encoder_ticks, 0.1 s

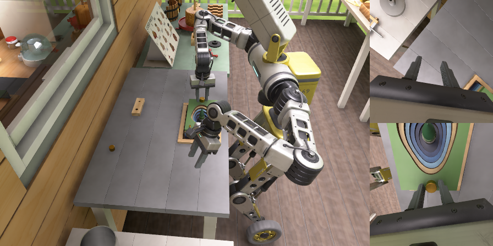R joints 102 44 -105 132 -88 77 -6, 310 -123 81, 0 5 -100, 100 5 0, 32. L joints 105 80 -92 128 -100 89 65, 397 332 169, 36 11 -93, 30 -95 0, 45. Torso joints 364. Base. Camera 480 1007 956, -5 -74 -67, -100 9 -2
3208,2547,858,3548,1052,2923,1981,32,3244,2953,1003,3506,911,3065,2792,45,364,0,0,2048

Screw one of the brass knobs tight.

3214,2524,854,3543,1052,2943,1998,32,3244,2953,1003,3506,911,3065,2792,45,364,0,0,2048
